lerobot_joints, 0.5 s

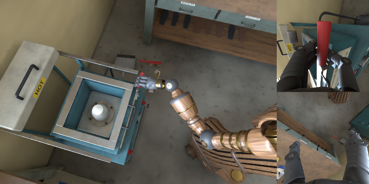R joints -6 144 118 -42 62 109, 436 -370 1299, 0 0 -100, 0 100 0, 126, tips 0 -75 145, 23 74 147, 0 74 147, -23 74 147. L joints 8 15 88 -28 -57 53, 638 473 937, 61 57 -55, -40 -37 -84, 5, tips 0 13 145, 23 -10 147, 0 -10 146, -23 -10 146. Torso joints 879. Camera 290 682 1962, 27 -17 -95, -49 -87 1
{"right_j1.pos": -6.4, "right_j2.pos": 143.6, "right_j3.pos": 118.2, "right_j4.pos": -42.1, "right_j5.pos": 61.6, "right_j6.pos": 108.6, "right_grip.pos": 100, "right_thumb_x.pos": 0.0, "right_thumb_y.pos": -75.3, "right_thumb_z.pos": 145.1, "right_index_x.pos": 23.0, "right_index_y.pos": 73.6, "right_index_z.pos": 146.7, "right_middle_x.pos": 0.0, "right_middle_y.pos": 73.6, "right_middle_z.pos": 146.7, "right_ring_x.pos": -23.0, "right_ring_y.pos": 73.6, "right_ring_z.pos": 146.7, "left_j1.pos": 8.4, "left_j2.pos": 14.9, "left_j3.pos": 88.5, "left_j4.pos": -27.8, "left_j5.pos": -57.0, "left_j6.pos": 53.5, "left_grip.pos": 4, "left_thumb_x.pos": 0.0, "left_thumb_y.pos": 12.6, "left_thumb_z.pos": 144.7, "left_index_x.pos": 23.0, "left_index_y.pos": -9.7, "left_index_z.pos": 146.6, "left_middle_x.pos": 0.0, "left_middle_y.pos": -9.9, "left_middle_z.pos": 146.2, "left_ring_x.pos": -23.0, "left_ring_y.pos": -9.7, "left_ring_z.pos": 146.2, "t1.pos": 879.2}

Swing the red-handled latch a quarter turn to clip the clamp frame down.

{"right_j1.pos": -6.4, "right_j2.pos": 143.4, "right_j3.pos": 118.1, "right_j4.pos": -42.2, "right_j5.pos": 61.7, "right_j6.pos": 108.6, "right_grip.pos": 100, "right_thumb_x.pos": 0.0, "right_thumb_y.pos": -75.3, "right_thumb_z.pos": 145.1, "right_index_x.pos": 23.0, "right_index_y.pos": 73.6, "right_index_z.pos": 146.8, "right_middle_x.pos": 0.0, "right_middle_y.pos": 73.6, "right_middle_z.pos": 146.8, "right_ring_x.pos": -23.0, "right_ring_y.pos": 73.6, "right_ring_z.pos": 146.8, "left_j1.pos": -0.6, "left_j2.pos": 24.6, "left_j3.pos": 95.9, "left_j4.pos": -3.7, "left_j5.pos": -43.7, "left_j6.pos": 33.5, "left_grip.pos": 0, "left_thumb_x.pos": 0.0, "left_thumb_y.pos": -7.8, "left_thumb_z.pos": 134.6, "left_index_x.pos": 23.0, "left_index_y.pos": 2.5, "left_index_z.pos": 141.4, "left_middle_x.pos": 0.0, "left_middle_y.pos": 1.7, "left_middle_z.pos": 141.8, "left_ring_x.pos": -23.0, "left_ring_y.pos": 1.6, "left_ring_z.pos": 141.9, "t1.pos": 879.2}
